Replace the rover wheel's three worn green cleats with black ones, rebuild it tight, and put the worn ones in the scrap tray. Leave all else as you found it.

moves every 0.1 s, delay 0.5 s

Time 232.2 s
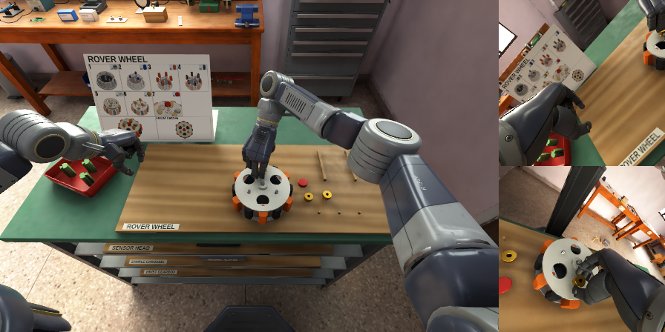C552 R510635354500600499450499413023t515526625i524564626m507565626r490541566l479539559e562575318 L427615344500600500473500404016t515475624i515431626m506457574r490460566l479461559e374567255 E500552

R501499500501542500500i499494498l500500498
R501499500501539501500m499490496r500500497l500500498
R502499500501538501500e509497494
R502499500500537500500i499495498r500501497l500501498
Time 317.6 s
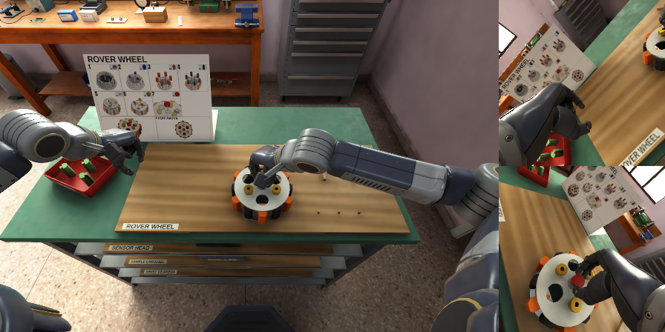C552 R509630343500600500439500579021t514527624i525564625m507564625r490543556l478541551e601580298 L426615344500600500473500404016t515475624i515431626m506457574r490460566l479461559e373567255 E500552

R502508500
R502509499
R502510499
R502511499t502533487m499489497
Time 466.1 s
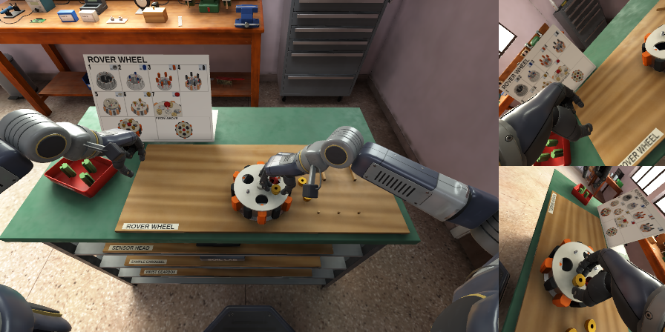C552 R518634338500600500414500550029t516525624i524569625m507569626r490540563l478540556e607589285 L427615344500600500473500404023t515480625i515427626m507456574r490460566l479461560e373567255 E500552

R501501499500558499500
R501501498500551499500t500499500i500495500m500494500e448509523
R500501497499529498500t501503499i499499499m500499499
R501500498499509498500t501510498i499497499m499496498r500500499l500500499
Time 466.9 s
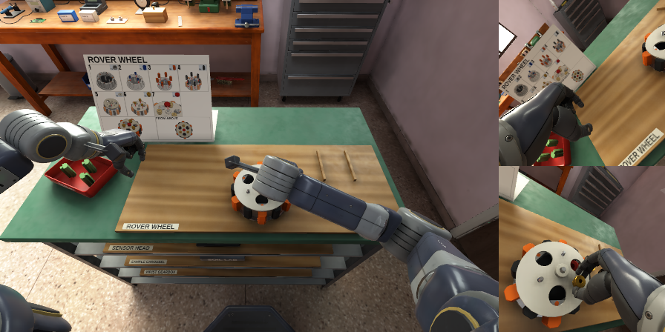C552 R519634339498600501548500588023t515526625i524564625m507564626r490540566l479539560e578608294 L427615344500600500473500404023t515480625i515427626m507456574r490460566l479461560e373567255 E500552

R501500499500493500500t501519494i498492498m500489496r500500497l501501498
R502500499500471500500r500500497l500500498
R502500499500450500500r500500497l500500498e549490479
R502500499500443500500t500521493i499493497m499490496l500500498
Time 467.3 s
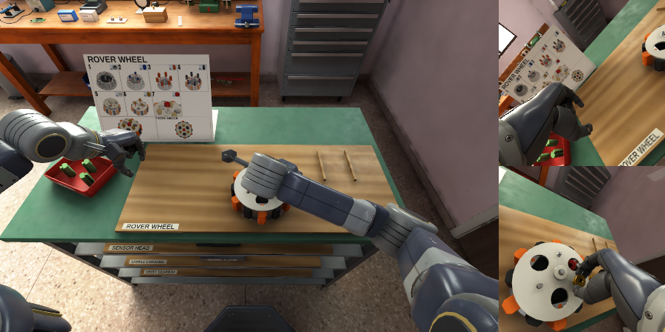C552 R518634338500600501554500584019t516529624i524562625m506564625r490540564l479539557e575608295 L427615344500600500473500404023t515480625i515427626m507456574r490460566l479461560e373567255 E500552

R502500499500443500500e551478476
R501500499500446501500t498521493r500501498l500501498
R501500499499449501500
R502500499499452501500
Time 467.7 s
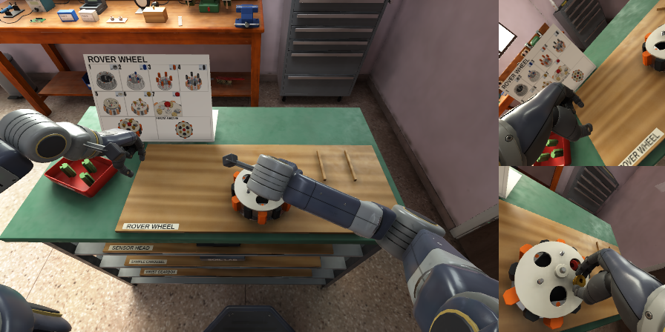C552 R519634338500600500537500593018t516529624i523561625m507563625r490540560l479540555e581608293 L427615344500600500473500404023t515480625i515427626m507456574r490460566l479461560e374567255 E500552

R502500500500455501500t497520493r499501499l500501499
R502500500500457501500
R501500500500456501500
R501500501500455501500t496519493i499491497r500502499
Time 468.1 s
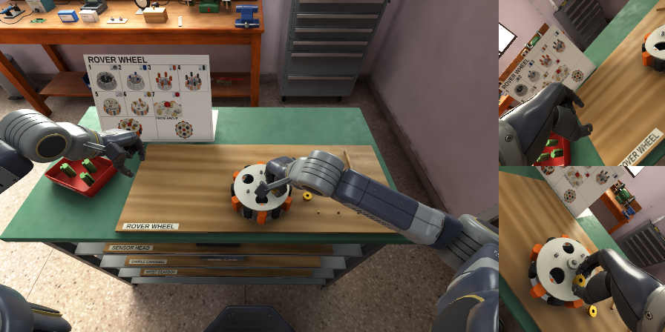C552 R518634338501600500455500589017t518530624i523562624m506563625r490540558l479540552e601599284 L427615345500600500473500404023t515480625i515427626m507456574r490460566l479461560e373567256 E500552

R501500501500451501500
R501500500500446500500e469489536
R500500500500442500500
R500500500500441500500e454482540
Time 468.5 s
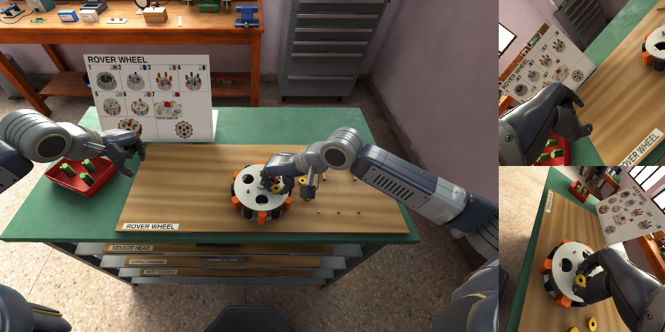C552 R519634338500600500408501539017t518531624i523562624m506564625r490541556l478542551e607588286 L427615345500600500473500404023t515480625i515427626m507456574r490460566l479461560e373567256 E500552

R500500500500441500500
R499500500500441500500e448481531
R499499500499455499500t499509498i499496499m500494498
Rt501500500i500500501m500499500
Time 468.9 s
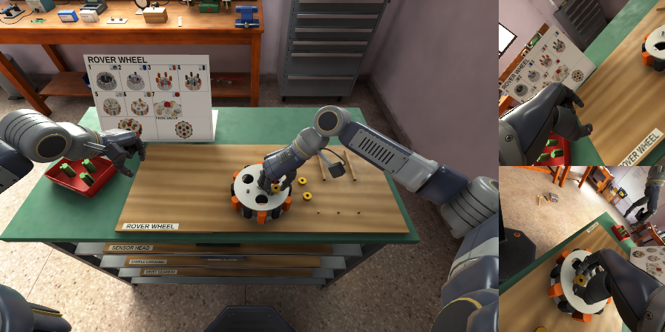C552 R519634338500600500406500467017t516531624i524562624m506564625r490543556l478542551e598585298 L427615345500600500473500404023t515480625i515427626m507456574r490460566l479461560e373567256 E500552

R499500499500510500500t500498500i500501500m500501500
R500500499500537500500t499497500i500502500m500503500e528511486
R500500499500553500500t499497500i500503500m500503500
R501500499500557500500i500502500e546517469
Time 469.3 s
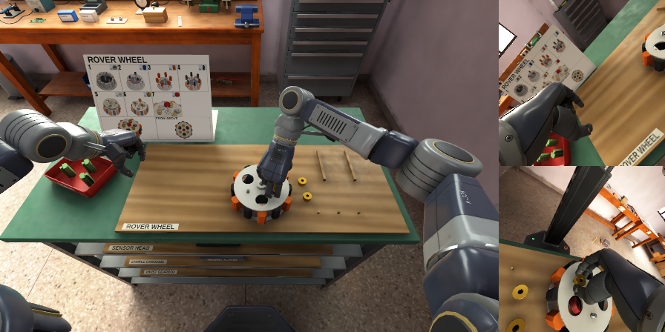C552 R519634338499600500467500406017t516531623i524562624m506564625r490543556l478542551e579578313 L427615344500600500473500404023t515480625i515427626m507456574r490460566l479461560e373567255 E500552

R501499498500557500500i500501499
R500499498500557500500t500499500m500501500r500499502l500499501e540514462
R500499498501555501500
R501499498501551501500i499501501l500499501e527505469
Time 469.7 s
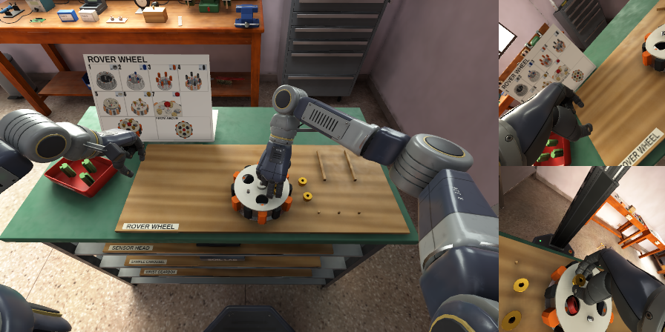C552 R519634338500600500458500409022t516528624i525565625m506566625r490543556l478542551e580578312 L427615344500600500473500404023t515480625i515427626m507456574r490460566l479461560e373567255 E500552

R500500498500548500500t500499500r500500502l501498505e516511474
R500500499500546500500i499502501r500499506e506519479
R500499499500545500500i500501500l500499503
R500499499500545500500i500501500l500500502
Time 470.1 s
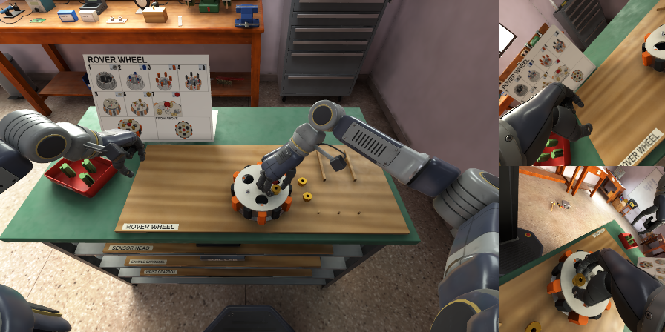C552 R519634338501600499403500474026t516526624i525567624m506568626r490543556l478542551e599585297 L427615344500600500473500404023t515480625i515427626m507456574r490460566l479461560e373567255 E500552

R500500499500547500500r500500502l500500502
R500500499500549500500r500500502l501499502
R500500500500553499500r500500502l501500502
R500500500500556499500t499503501i500495500m500494500r500499502l500500502
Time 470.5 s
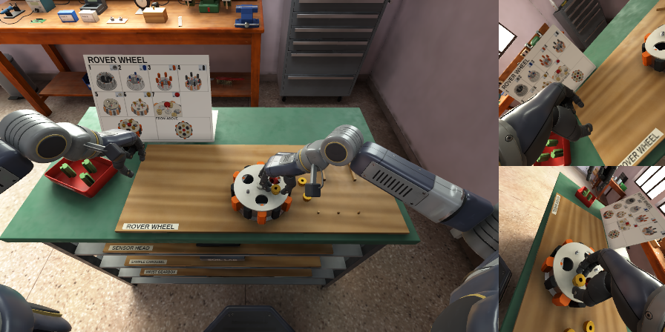C552 R519634338500600500411500546028t516526624i524568625m506569626r490542560l479539555e606591285 L426615344500600500473500404023t515480625i515427626m507456574r490460566l479461560e373567255 E500552

R500501499500557499500e445516527
R501501498500553498500t500504500i500495500m500494499l500500501
R501501498500534498500t500502500i500499500m500499500
R501501498499508499500t502510497i499497499m500496498r500500499l501500499
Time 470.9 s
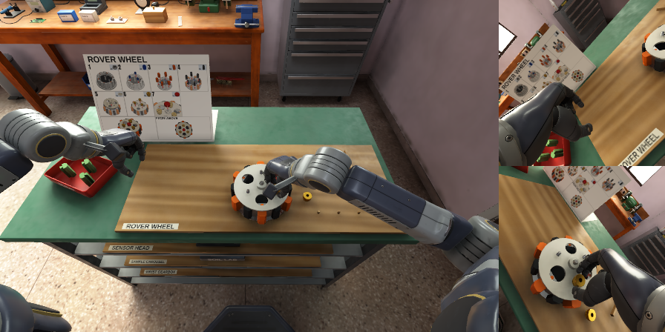C552 R518634338499600500463500593028t516525624i524569625m506569626r490541564l478539558e600601284 L427615344500600500473500404023t515480625i515427626m507456574r490460566l479461560e373567255 E500552

R502500499499477499500t503518494i499493497m500492496r500500497l501500497e523494494
R502500499499452499500t503523492i499490497m500489495
R502500499500443500500r500500497l501500497e554484476
R501499499500442500500r500500497l501500497
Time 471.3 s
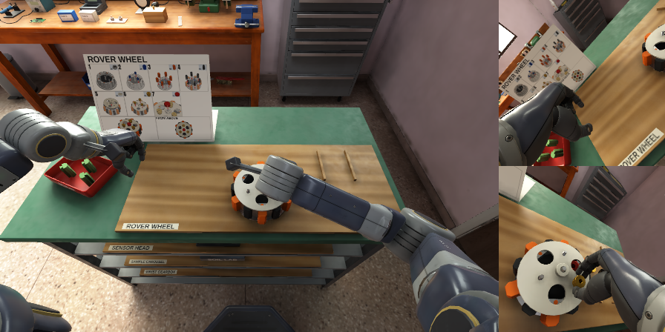C552 R519633339499600501544500590022t514526625i524564625m506564626r490540566l478539560e579609293 L427615344500600500473500404023t515480625i515427626m507456574r490460566l479461560e373567255 E500552

R501499499500445500500t500521493i498491497r500500497
R501500499500449500500r500500497l500500498e533470491
R501500499500452501500t499521493r500500497l500500498
R501500499500455501500
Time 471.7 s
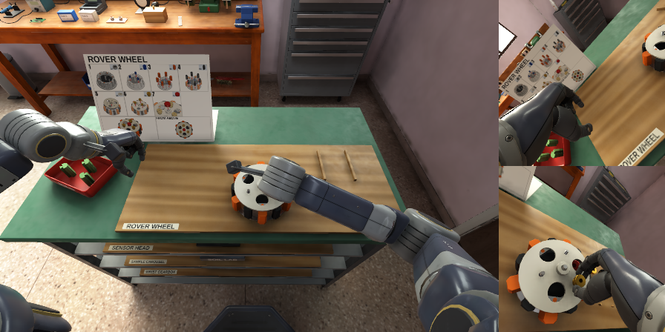C552 R519634338500600500519500598018t516529624i524563625m506562624r490540564l479539557e586607290 L427615344500600500473500404023t515480625i515427626m507456574r490460566l479461560e373567255 E500552

R501499500500456501500
R501499500500455500500t499520493r499501498l500501499
R501500500500453500500
R501500500499450500500
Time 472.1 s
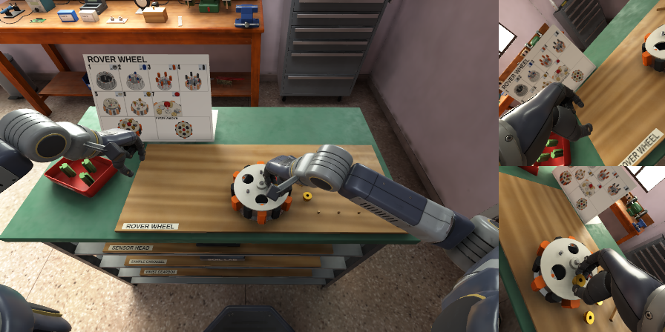C552 R518634338501600500440500580018t517530624i524563625m506562624r491540560l479539554e604596283 L427615344500600500473500404023t515480625i515427626m507456574r490460566l479461560e373567255 E500552

R501500500499445500500t498520494r500502499l500501499
R501499500500441501500e460486540
R500499500500440501500
R500500500500441500500e451480536
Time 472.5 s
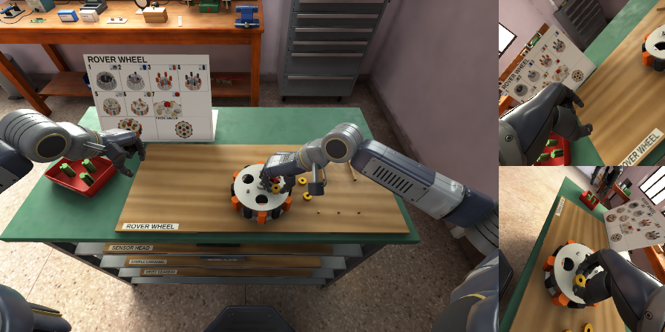C552 R519634338500600500403500525018t516530624i524563625m506562625r490540558l479539553e606588288 L427615344500600500473500404023t515480625i515427626m507456574r490460566l479461560e373567255 E500552

R500499499500441499500i498489497r500501499l500501500
R500499499499455499500t499510497i499495498m500494498
Rt501500500i500501500m500499500r500499500l500499500
R500499499500510500500t501499500i500502500m500501500r500499500l500499500e505501498
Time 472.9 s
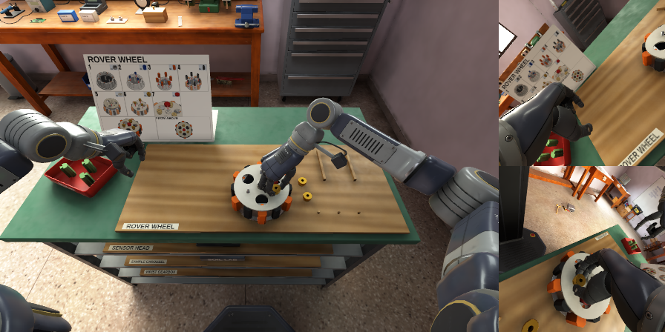C552 R519634338500600500415500447018t516530624i524563625m506563625r490542557l478541551e593584302 L427615344500600500473500404023t515480625i515427626m506456574r490460566l479461560e373567255 E500552

R501500499500537500500t500498500i500503500m500503500
R501500499500553500500t500497500i500503500m500504500e541515477
R501499498500557501500
R501499498500558501500i500501500e545516464
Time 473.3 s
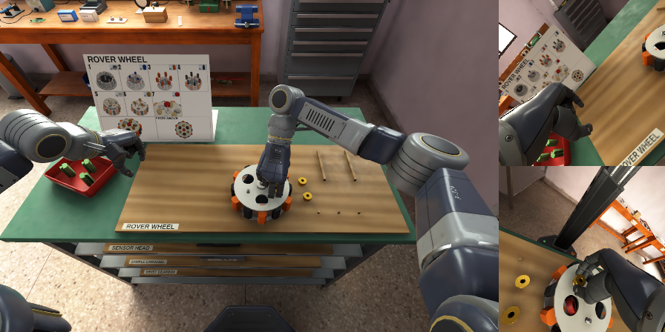C552 R519634338500600500480500402018t515530624i524563625m506563625r490543556l478542551e575577314 L427615344500600500473500404023t515480625i515427626m507456574r490460566l479461560e374567255 E500552

R500499499500558500500t500499500r500500502l501500501
R500499499500555500500i500501500m500501500r500499504l501500503
R500499498501551501500t499499500l501499503e526506469
R500499498501547501500r500499506l500499506e516510474
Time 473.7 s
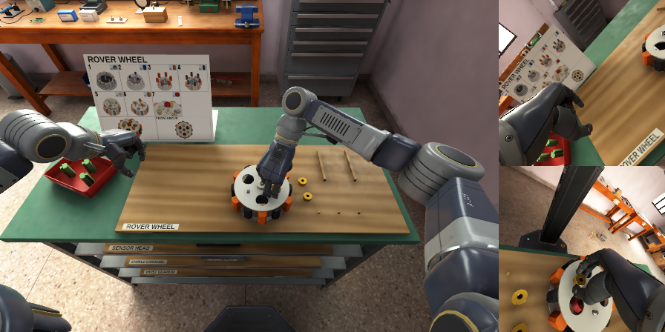C552 R519634338501600500439500421024t516527624i524567625m506566625r490541556l478541551e585581308 L427615344500600500473500404023t515480625i515427626m507456574r490460566l479461560e373567255 E500552

R500499498500545501500e505519478
R499499499500545500500r500500504
R499499499500546500500l500500502
R500500499500547500500r500500502
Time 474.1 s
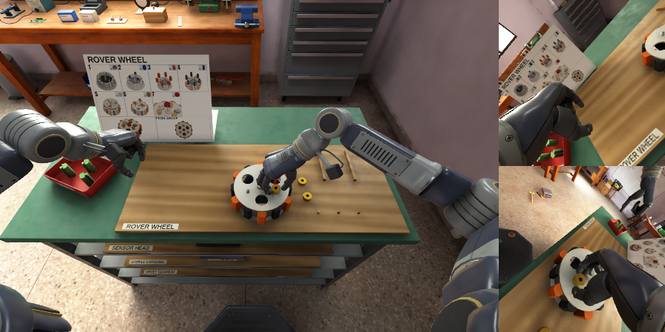C552 R519634338501600499400501495027t516526624i524568625m506568625r490541558l478541552e602587293 L426615344500600500473500404023t515480625i515427626m507456574r490460566l479461560e373567255 E500552

R501500500500549500500l501500501
R501500500500553499500
R500500500500556499500t500504500i500497500m500496500
R500500499500558499500t500505500i500496500m500495500e445515529
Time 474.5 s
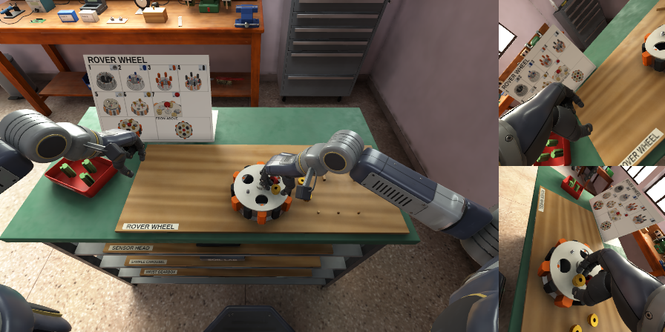C552 R518634338500600500421500561029t515525624i524569625m506569625r490540564l478539558e606593283 L426615344500600500473500404023t515480625i515427626m507456574r490460566l479461560e373567255 E500552

R501501498500555498500t500505500i500496500m500495500
R501500498500534498500t501499500i500496500m500495500
R501500498499512498500i500496500
Rt501509498i499498499m500496498r500500499
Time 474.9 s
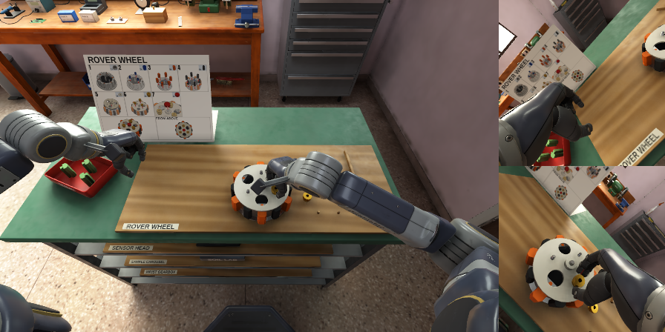C552 R518634338499600500484500599029t515525624i524569625m506569625r490540566l479539559e595605285 L427615344500600500473500404023t515480625i515427626m507456574r490460566l479461560e373567256 E500552

R501501498t502519495i499495498m500493496r500500497l500500497
Rt502522494i498494498m500492496
R501500499500500500500t501516495i499495498m500493497r500500497
R501500500500496500500t500515496i499494498m500492497r500500497l501500498
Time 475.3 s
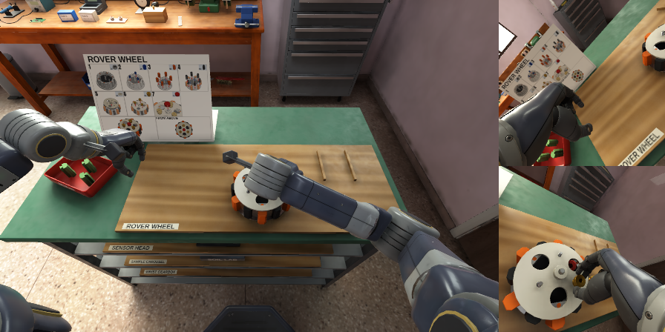C552 R519633338499600501553499585022t514527625i524564625m506564626r490540566l479539559e575610294 L427615344500600500473500404023t515480625i515427626m507456574r490460566l479461560e374567255 E500552

R502500500500475500500l501501498e526495491
R502499500500453500500r500500497l501501498
R502499499500443501500t501518495i499494499m499491497r500500497l500500498e555486475
R502499499500442501500t501520493i499493498m499491496l500500498
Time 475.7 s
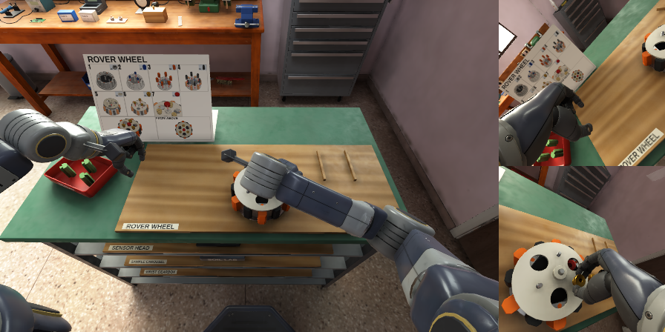C552 R518633338500600500555500584018t516529624i524563625m506563625r490540563l479540557e574609295 L427615344500600500473500404023t515480625i515427626m507456574r490460566l479461560e373567255 E500552

R501499499500445500500t501522493i499492498m499490496r499501498l500500498e543475482
R501499499500449500500i499491497l500501498
R501499499500452501500r499501499
R501499500500454502500r500501499l500501499
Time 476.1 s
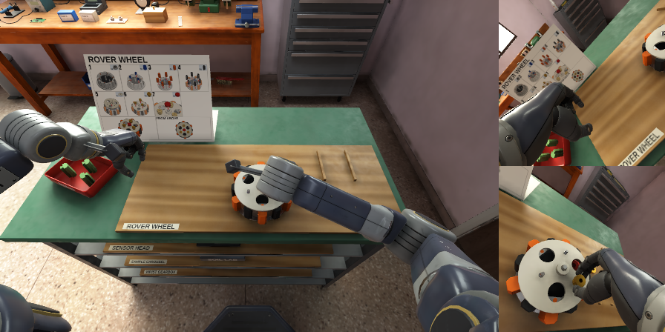C552 R519634338500600500521500598019t515529624i523562624m507563625r491540560l479540555e585608291 L427615344500600500473500404023t515480625i515427626m507456574r490460566l479461560e374567256 E500552

R501499500500456502500
R501498500500455501500
R501498500500453501500t500521493r500501499
R501498500500451501500
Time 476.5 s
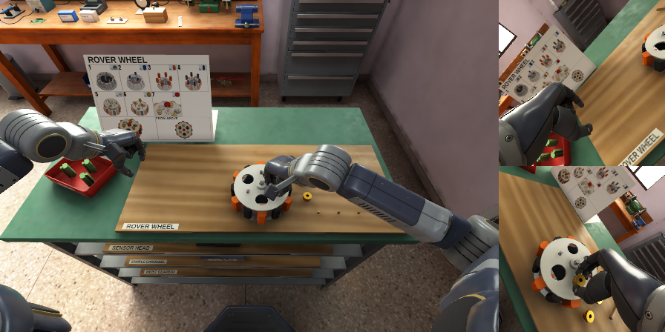C552 R518634338501600499442501581018t516530624i524562625m506563625r490541558l479541552e603598284 L426615345500600500473500404023t515480625i515427626m507456574r490460566l479461560e373567256 E500552

R500498500500446501500e471487536
R500498500500442500500
R500498500500441500500
R500498499500441500500e452480536
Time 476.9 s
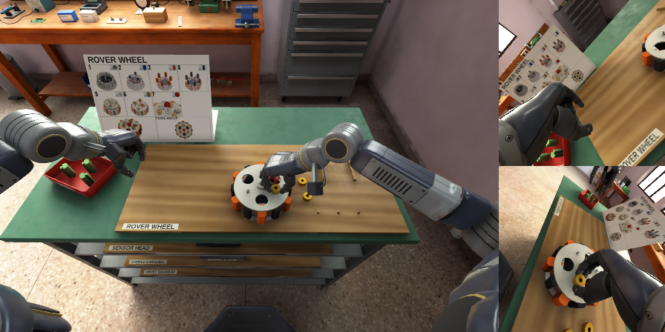C552 R519633338501600499403501526018t516530624i524562625m506563625r490541557l478542551e605589288 L427615344500600500473500404023t515480625i515427626m507456574r490460566l479461560e373567255 E500552

R500498499500441500500
R500497499499452500500
R499497499499475500500e477491510
R500498499
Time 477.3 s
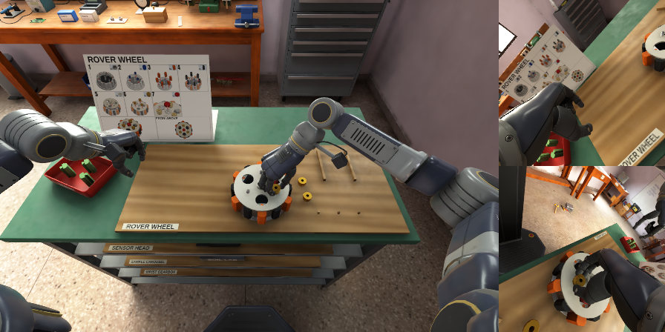C552 R519633338500600500414500449018t515530624i524562625m506564625r490542556l478542551e594584302 L427615344500600500473500404023t515480625i515427626m507456574r490460566l479461560e373567255 E500552

hold
Rt500518494i498492497r500501499
Rt500514496i499494499m500491497
hold
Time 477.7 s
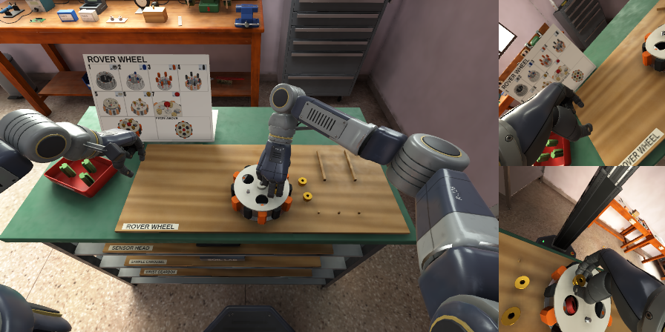C552 R519633338500600499479499402018t515530624i524562625m506564625r490542556l478542551e575577314 L427615344500600500473500404023t515480625i515427626m507456574r490460566l479461560e373567255 E500552

Rt500513496i499495498
R501497498t500512496i499495498m500492496e500494502
R501495499e501490502
R500495499t501512497i499496499m500493497e500491502
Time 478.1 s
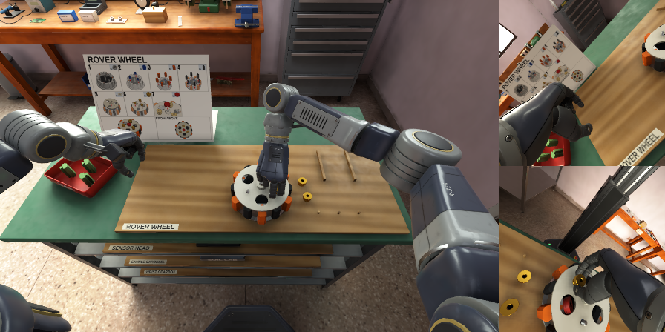C552 R519633338500600499486499401018t515530624i524562625m506564625r490542556l478542551e573576315 L427615344500600500473500404023t515480625i515427626m507456574r490460566l479461560e373567255 E500552

R500496499e499493502
Rt501511497
hold
Rt501513497m499492497
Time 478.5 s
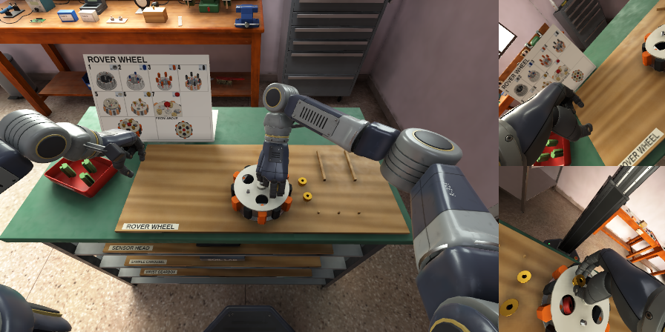C552 R519632338500600499486499401018t514530624i524562625m506564626r490543556l478542551e574575315 L427615344500600500473500404023t515480625i515427626m507456574r490460566l479461560e373567255 E500552

Rt502515496i499495499m499491497
R502497498t502516495i499494498m499491496
R503492499500502500500
R508491500500509500500
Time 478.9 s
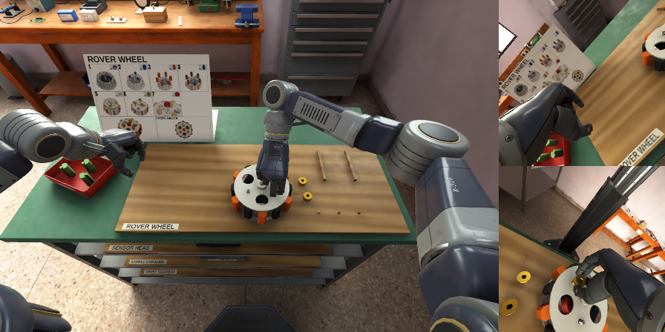C552 R519631338500600499485499401019t514529624i524562625m506564625r490543556l478542551e574572315 L427615344500600500473500404023t515480625i515427626m506456574r490460566l479461560e373567255 E500552

R518494501500522500500
R527498502500534500500e542507480
R532499503501541500500t501510497i499496499m501493498e549507472
R534500503500544500500t501511497e549509466
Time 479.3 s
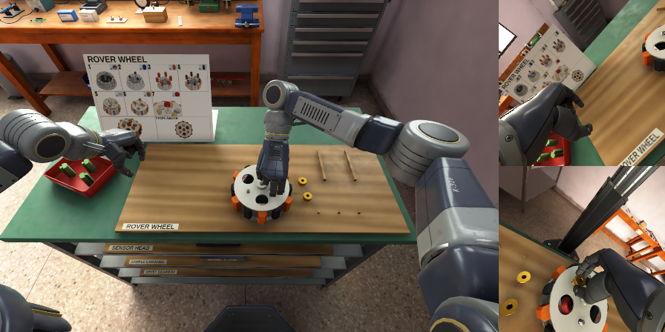C552 R519630338500600499485499401018t514530624i523563625m506564625r490543556l478542551e574572315 L427615344500600500473500404023t515480625i515427626m507456574r490460566l479461560e373567255 E500552

R534500503500544501500e546510461
R533499503500544501500t501513497i500495499m499492497e542509457
R533499503500545500500t501515496i499494498m499491496e537508455
R533499503500545500500t501516495e532507453
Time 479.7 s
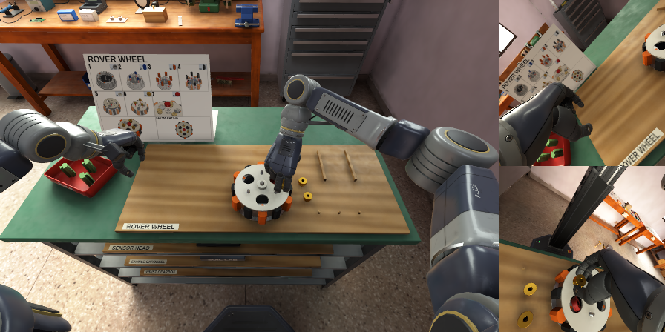C552 R526628339500600499456500410018t515530624i523562625m505564625r490543556l478542551e586573310 L427615344500600500473500404023t515480625i515427626m506456574r490460566l479461560e374567255 E500552

R533499503500544500500e527505453
R530504502500540500500e520504458
R523512502500532500500e512507467
R515522501500521500500e504511478
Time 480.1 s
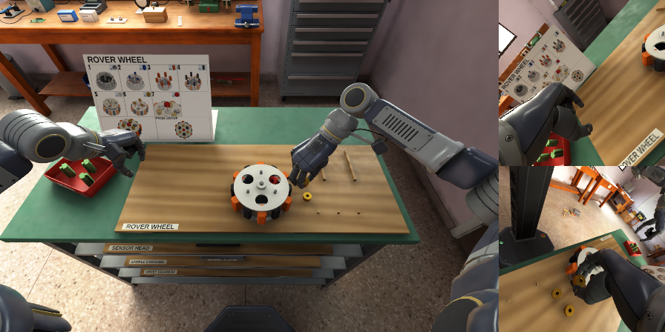C552 R540628341500600500409499458019t515529624i523563625m506564626r490543556l478542551e606577293 L426615344500600500473500404023t515480625i515427626m507456574r490460566l479461560e373567255 E500552

R508533500500511500500e498516488
R503537500t501513496e495517494
R501532499501501499500t501515495
R500523499
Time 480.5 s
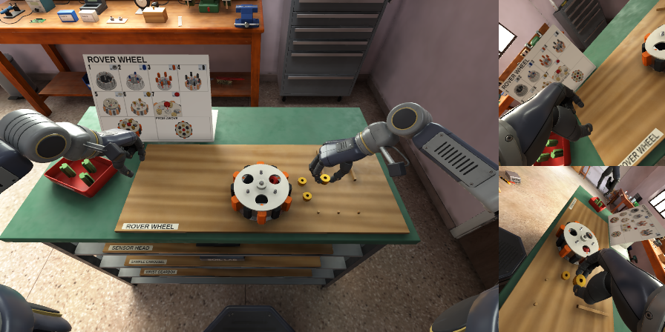C552 R554629343499600500403500523018t515530624i523563625m506564625r490543556l478542551e618580273 L426615344500600500473500404023t515480625i515427626m507456574r490460566l479461560e373567255 E500552

R500515499500500500500
R500509499t501509498i500497499m500495498
R500504499t500501500i500499500m500499500
R500501499t500498500i500501500m500501500
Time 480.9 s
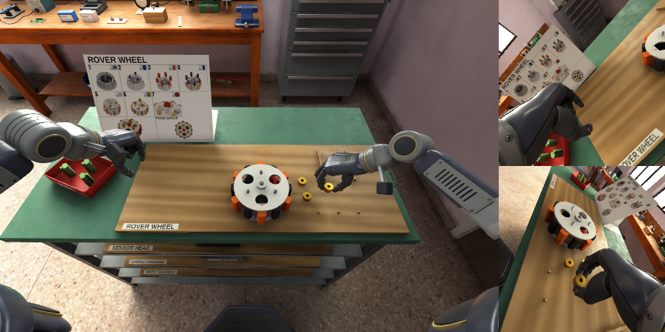C552 R558642343499600499410499543018t515530624i523562625m506564625r490543556l478542551e618586266 L427615344500600500473500404023t515480625i515427626m507456574r490460566l479461560e373567255 E500552

Rt500498500i500503500m500503500
Rt500497500i500504500m500504500
Rt500494500i500507500m500508500r500499502l500499501
Rm500506500r500498504
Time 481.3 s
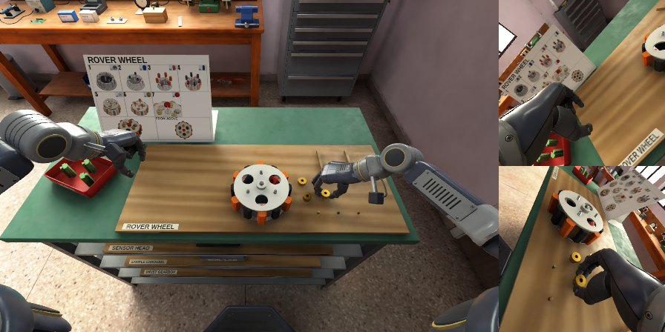C552 R558650343499600500410500543018t515530624i523563625m506564625r490543556l478542551e616590266 L426615344500600500473500404023t515480625i515427626m507456574r490460566l479461560e373567255 E500552

Ri500504501r500497504l500498505
Ri500502501r500499506l500499504
R499499499r500500504
Ri500501500r500500502l501500502
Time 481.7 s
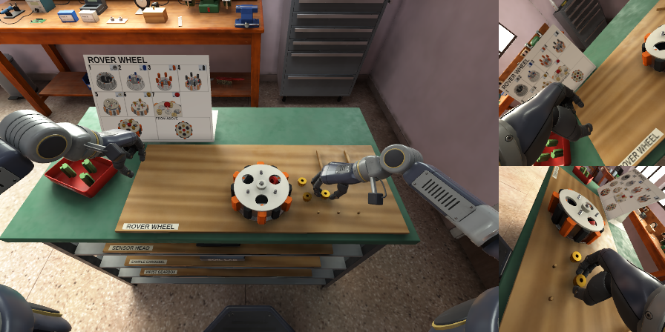C552 R559651343500600500410500543024t515527624i524565625m506567625r490543556l478542551e616591266 L426615344500600500473500404023t515480625i515427626m507456574r490460566l479461560e373567255 E500552

Rr500500502
R500499499l500500502
Rr500500502l500500502
R500498499r500500502
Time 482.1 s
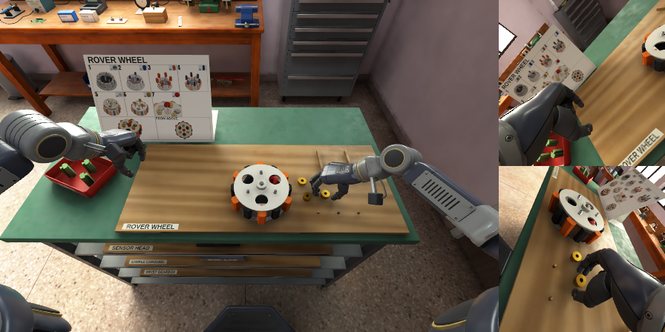C552 R558651343499600500410500543035t514522624i524571626m506572625r490540561l478540555e616591266 L426615344500600500473500404023t515480625i515427626m507456574r490460566l479461560e373567255 E500552

R500493499
R500486499l500500501
R501475499e506486502
R500465499e508481504
R498462499e507481505
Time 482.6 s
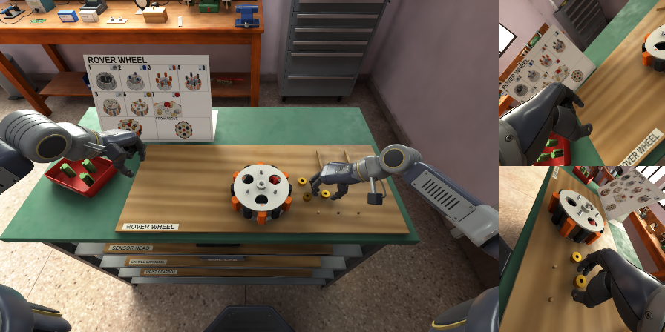C552 R558651343499600500410500543036t514521624i524572626m506572625r490540564l478540558e616591266 L426615344500600500473500404023t515480625i515427626m506456574r490460566l479461560e373567255 E500552

R493464499500498500500t501499500i500501500m500501500e504483508
R481472499500495500500e499487515
R468481500500492500500e494490524
R455491500500489500500e487495533
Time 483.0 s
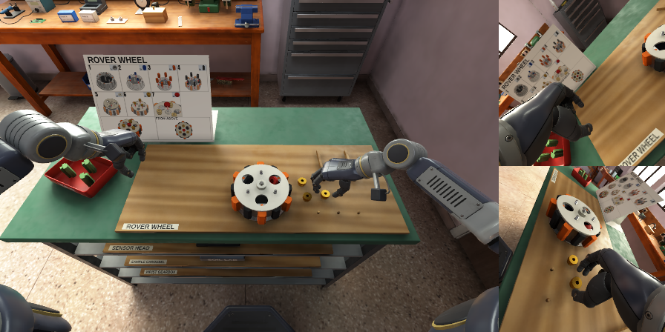C552 R558644343499600500410499543036t514521624i524572626m506572625r490540566l478539559e618587266 L426615344500600500473500404023t515480625i515427626m507456574r490460566l479461560e373567255 E500552

R446497500500486500500e481498539
R441499499500485500500e475500542
R441499499500486500500e470501542
R446500499500487501500e469499538
